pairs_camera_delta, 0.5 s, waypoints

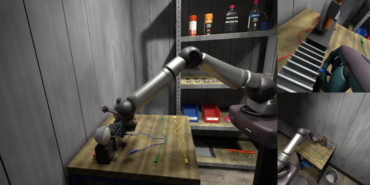R -80 224 869, -17 93 33, 21 -30 93, 0, tips 17 35 106, 19 54 109, 6 45 63, -10 43 56, -22 42 51. Base. Camera 498, -7 -96 -29

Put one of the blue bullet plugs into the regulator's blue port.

position x=+1 y=-4 z=-1 rotation rx=+0.2 ry=+0.0 rz=+0.3 grip=+2 thumb thumb_x=+0 thumb_y=-2 thumb_z=+0 index index_x=+0 index_y=+2 index_z=+0 middle middle_x=+0 middle_y=+0 middle_z=+0 ring ring_x=+0 ring_y=+0 ring_z=+0 little little_x=+0 little_y=+0 little_z=+0 | base forward=+0 left=+1 turn_left=+0.0
